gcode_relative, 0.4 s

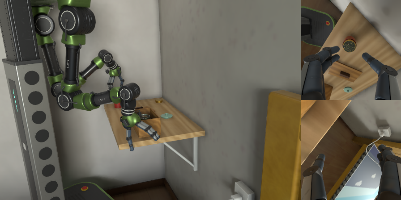R 203 -480 23, 21 -46 -86, 36 -78 51, 126, tips 0 -75 146, 12 74 147, -12 74 147. L 464 122 130, 0 -1 -100, 98 17 0, 55, tips 0 37 145, 12 -35 147, -12 -35 147. Base. Camera -421 -1307 515, 61 74 -27, 76 -64 -5

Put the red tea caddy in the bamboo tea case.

T1 G91 G1 X-1.3 Y-3.0 Z-1.5
T2 G91 G1 X-2.0 Y-4.3 Z-5.6 A0.1 B-0.1 C0.0 S55.8
M100 (base) 0.5 1.0 0.0
